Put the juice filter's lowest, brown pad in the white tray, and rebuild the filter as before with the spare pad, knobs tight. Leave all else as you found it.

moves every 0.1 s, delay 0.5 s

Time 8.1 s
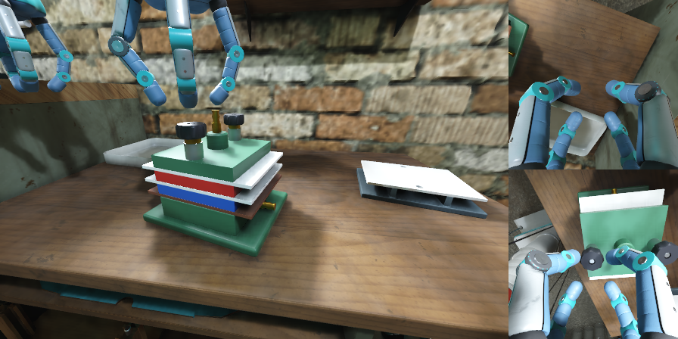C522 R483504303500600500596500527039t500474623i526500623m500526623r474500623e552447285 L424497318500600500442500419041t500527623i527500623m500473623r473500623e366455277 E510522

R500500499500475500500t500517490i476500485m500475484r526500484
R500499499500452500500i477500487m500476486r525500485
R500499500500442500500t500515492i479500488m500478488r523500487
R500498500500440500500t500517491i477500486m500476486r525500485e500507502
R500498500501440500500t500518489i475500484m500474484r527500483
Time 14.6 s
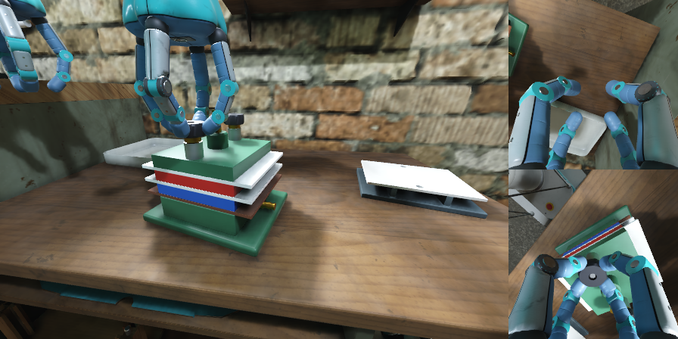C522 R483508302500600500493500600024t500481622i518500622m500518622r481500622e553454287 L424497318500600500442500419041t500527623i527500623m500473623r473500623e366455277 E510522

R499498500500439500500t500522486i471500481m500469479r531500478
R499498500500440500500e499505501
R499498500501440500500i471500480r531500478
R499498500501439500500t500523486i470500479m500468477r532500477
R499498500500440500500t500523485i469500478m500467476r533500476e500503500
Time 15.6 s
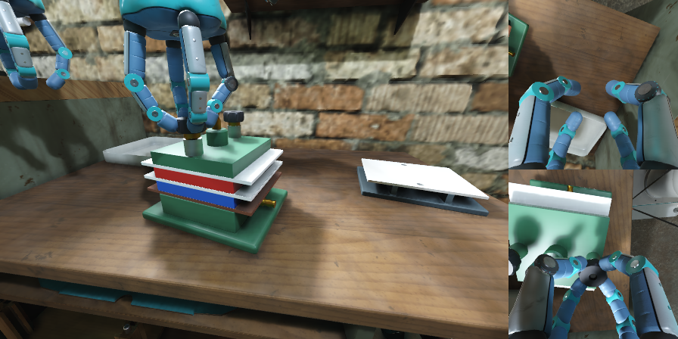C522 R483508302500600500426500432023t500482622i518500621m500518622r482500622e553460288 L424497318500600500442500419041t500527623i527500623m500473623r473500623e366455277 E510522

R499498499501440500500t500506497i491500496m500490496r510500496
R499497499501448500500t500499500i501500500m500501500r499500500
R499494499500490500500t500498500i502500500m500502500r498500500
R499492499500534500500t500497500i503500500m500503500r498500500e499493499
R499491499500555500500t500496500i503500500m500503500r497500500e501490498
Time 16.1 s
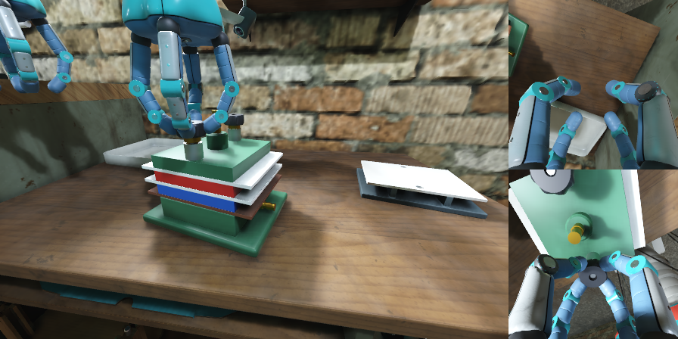C522 R483508303500600500529500404023t500482622i518500621m500518622r482500622e553463288 L424497318500600500442500419041t500527623i527500623m500473623r473500623e366455277 E510522

R500492499500560500500t500490501i510500501m500510500r490500500e500492499
R500496499500560500500e502494499
R500499500500560500500t500500501i501500500m500501500r499500500e501495499
R500497500500560500500i498500500
R500499498500561500500t500504500
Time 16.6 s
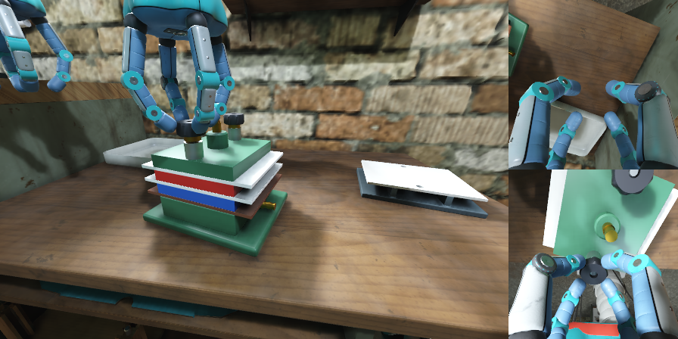C522 R483507302500600500546500411031t500478622i522500622m500522623r478500623e552461288 L424498318500600500442500419041t500527623i527500623m500473623r473500623e366455277 E510522

R500500499500561500500t500501500e502496500
R500499500500560500500
R500498499500560500500
R500498499500560501500e501492498 Le500500500
R500499499500560501500
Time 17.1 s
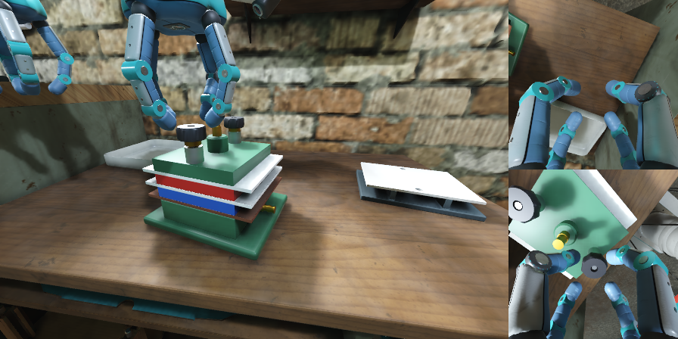C522 R483506303500600500440500420039t500474623i527500623m500527623r474500623e552460288 L424499318500600500442500419041t500527623i527500623m500473623r473500623e366456277 E510522

R500499499500561500500
R500498499499561500500e500492498
R500499500500560500500
R500498500500560500500
R500499499500560500500e499493498
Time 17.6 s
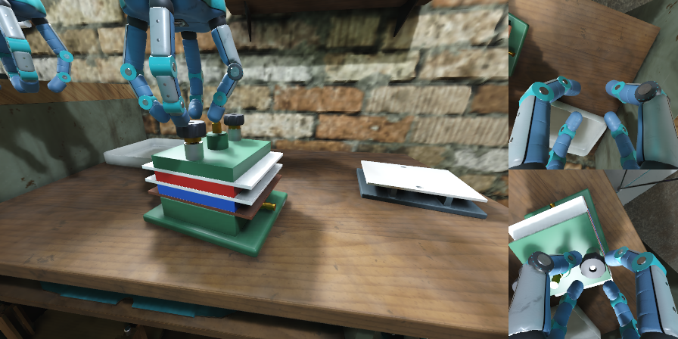C522 R483505303500600500402500519038t500474623i526500623m500526623r475500623e553455287 L424497318500600500442500419041t500527623i527500623m500473623r473500623e366455277 E510522

R500499499500560500500
R500499499500560500500e498490497
R500501499500560501500
R500503499500560500500t500504500i497500500m500496500r503500500
R500505499500560500500t500505500i496500500r504500500e498490496
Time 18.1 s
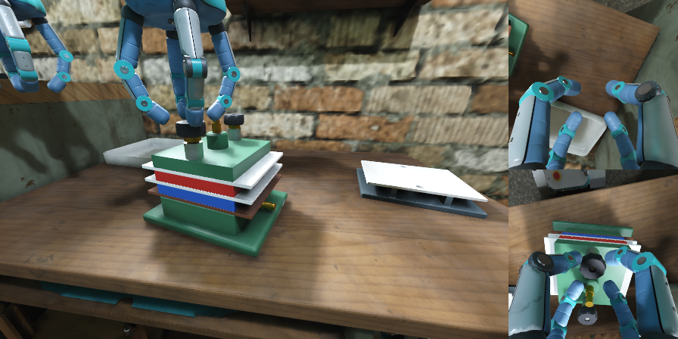C522 R483505303500600500476500597038t500474623i526500623m500526623r475500623e552451286 L424497318500600500442500419041t500527623i527500623m500473623r473500623e366455277 E510522

R500505500500556500500t500505500i496500500m500496500
R500502499500535500500t500504500i496500500m500495500r504500500
R500500499500514500500t500503500i496500500r504500500
Rt500506497i493500497m500493497r507500497
Rt500517491i478500488m500478487r522500488
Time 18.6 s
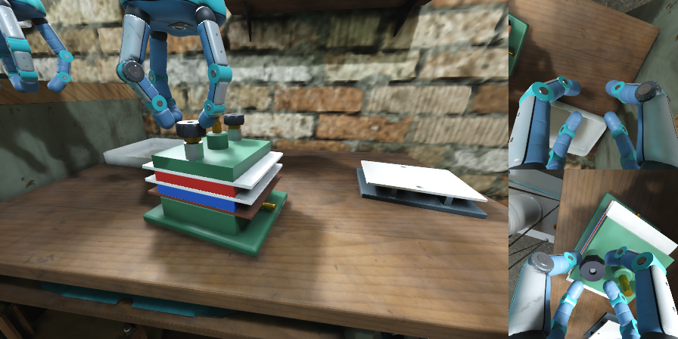C522 R483507302500600500577500564034t500476623i525500623m500524623r476500623e552446284 L424498318500600500442500419041t500527623i527500623m500473623r473500623e366455277 E510522

Rt500522487i472500482m500471481r529500482
Rt500515492i481500490m500478488r521500489
R500498499500486500500m500480489r519500489
R500498499500462500500i483500491r519500490
R500499499500446500500t500514493m500481490
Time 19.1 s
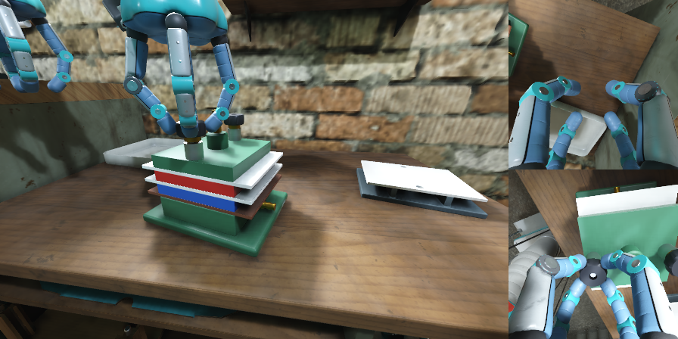C522 R483508302500600500597500526025t500481623i519500622m500519623r480500622e551445284 L424498318500600500442500419041t500527623i527500623m500473623r473500623e366455277 E510522

R500499499501441500500r518500490e501508503
R500499499501440500500
R500498499500440500500
R500498499500439500500
R500499499500440500500e501507502
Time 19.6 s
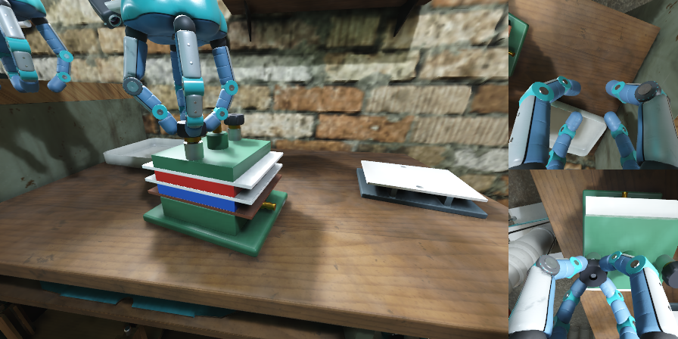C522 R483508302500600500581500559023t500482622i518500621m500519622r481500622e552448285 L424498318500600500442500419041t500527623i527500623m500473623r473500623e366455277 E510522

R500498499500440500500
R500498499501440500500
R500498499501440500500
R500498499500439500500e500505501
R500498499500440500500t500513493i484500492r518500491
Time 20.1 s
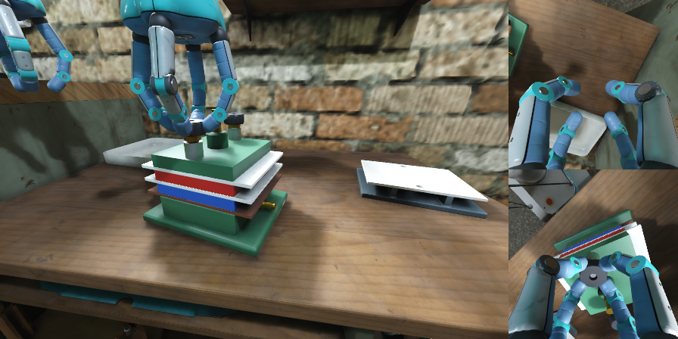C522 R483508302500600500482500598023t500482622i518500621m500519622r481500622e553453286 L424497318500600500442500419041t500527623i527500623m500473623r473500623e366455277 E510522

R500498499501440500500
R500498499501440500500
R500498500500439500500
R500498500500440500500e498503501
R499498499501440500500
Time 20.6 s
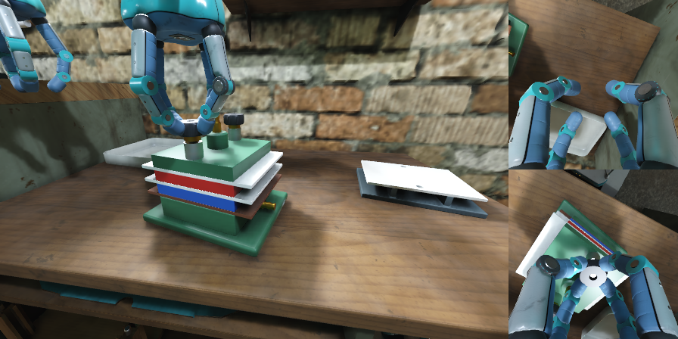C522 R483508302500600500404500526023t500482622i518500621m500519622r481500622e553457287 L424497318500600500442500419041t500527623i527500623m500473623r473500623e366455277 E510522

R499498499501440500500
R499498499500440500500e499503500
R499498499500439500500t500514493r518500490
R499498499501440500500i483500491
R499498499500439500500t500507497i491500496m500490496r510500496
